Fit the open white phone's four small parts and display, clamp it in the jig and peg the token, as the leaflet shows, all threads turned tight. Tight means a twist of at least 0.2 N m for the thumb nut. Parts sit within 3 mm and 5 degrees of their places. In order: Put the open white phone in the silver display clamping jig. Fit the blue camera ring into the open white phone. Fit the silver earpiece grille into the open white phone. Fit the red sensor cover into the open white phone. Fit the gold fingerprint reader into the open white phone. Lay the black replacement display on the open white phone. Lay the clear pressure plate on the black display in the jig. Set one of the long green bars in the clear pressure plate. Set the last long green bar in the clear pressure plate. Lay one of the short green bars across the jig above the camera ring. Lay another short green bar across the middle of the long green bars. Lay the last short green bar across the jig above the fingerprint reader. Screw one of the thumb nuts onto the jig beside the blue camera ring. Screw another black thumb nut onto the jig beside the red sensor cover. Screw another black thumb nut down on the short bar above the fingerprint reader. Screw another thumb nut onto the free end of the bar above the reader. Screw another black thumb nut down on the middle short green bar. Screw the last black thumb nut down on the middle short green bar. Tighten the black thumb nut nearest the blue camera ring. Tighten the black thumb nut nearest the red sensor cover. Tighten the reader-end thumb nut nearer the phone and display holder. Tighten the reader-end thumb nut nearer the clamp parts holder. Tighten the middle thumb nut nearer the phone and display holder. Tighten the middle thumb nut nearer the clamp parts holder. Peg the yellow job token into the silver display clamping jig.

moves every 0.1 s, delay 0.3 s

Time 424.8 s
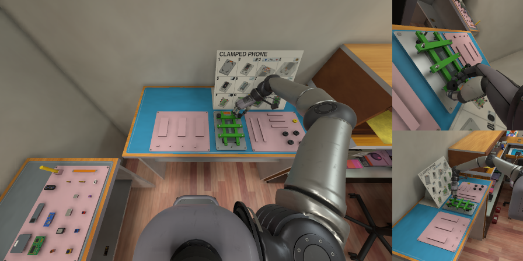C560 R558636354500600500404500473021t513522605i520556606m505555605r492533555e578565295 E500559

hold
Rt502514496r500500498
R500499499500508500500t502511497i499495499m500495498r500500498
R500499499500529499500r500500498
R500499499500550499500r500500498
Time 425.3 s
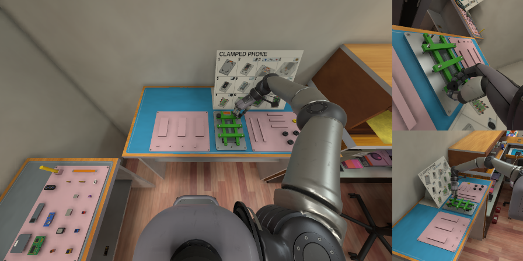C560 R558636354499600500405500470018t512524604i520554605m505555605r492534553e577566295 E500559

R500499499500564500500r500500498
R499499499501570500500t502513496i498493498m500493498r500501498
R498499499501572501500t502514496i498492498r500501498
R497499499501573501500t502516495i498491497m500492497
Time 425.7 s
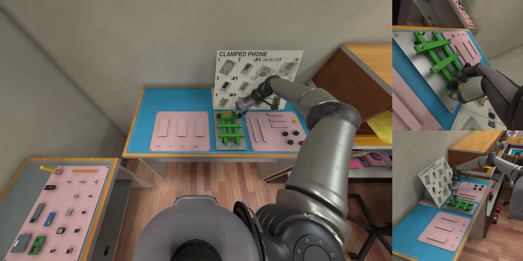C560 R558636354501600500400501502019t512524604i521555606m505555605r492534550e585560288 E500559

R497499499501572501500r500501499
R498499499500572501500r500501499
R500498499500572500500t505517495i499494498
R501498499501571499500
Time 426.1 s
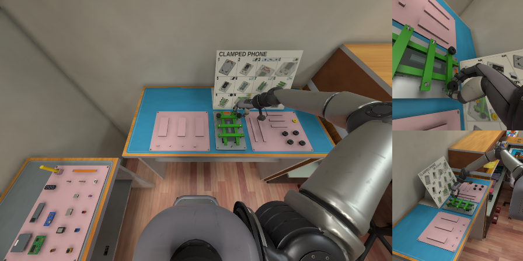C559 R557636354500600499439501580018t511523604i520553605m505555605r492535548e586545282 E500559

R502498499501567498500
R502499498501561498500t505514496i499494499
R500499499501531498500t501506498i499497499m500497499
R499499500501494499500t497499500i499499500m500501500
